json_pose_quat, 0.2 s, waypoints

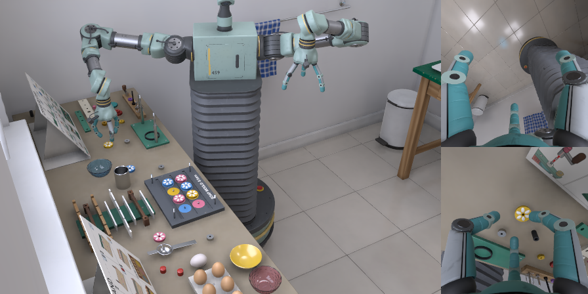R 248 -514 71, 1 0 -100, -89 -45 -1, 58, tips 0 -37 147, 32 18 146, -32 18 147. L 358 288 354, 0 0 -100, 34 -94 0, 142, tips 0 82 147, 71 -41 147, -71 -41 147. Base. Camera 2019 -86 1200, -83 3 -56, 4 100 -1
{"right": {"position": [0.248, -0.514, 0.071], "rotation": [0.002, -0.852, 0.523, -0.003], "gripper": 0.058, "thumb": [0.000, -0.037, 0.147], "index": [0.032, 0.018, 0.146], "middle": [-0.032, 0.018, 0.147]}, "left": {"position": [0.358, 0.288, 0.354], "rotation": [0.001, -0.985, -0.173, 0.001], "gripper": 0.142, "thumb": [0.000, 0.082, 0.147], "index": [0.071, -0.041, 0.147], "middle": [-0.071, -0.041, 0.147]}, "base": [0.000, 0.000, 0.000]}

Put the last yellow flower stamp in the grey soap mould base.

{"right": {"position": [0.233, -0.531, 0.043], "rotation": [0.001, -0.846, 0.534, -0.003], "index": [0.032, 0.019, 0.146]}, "left": {"rotation": [0.001, -0.985, -0.173, 0.002]}}
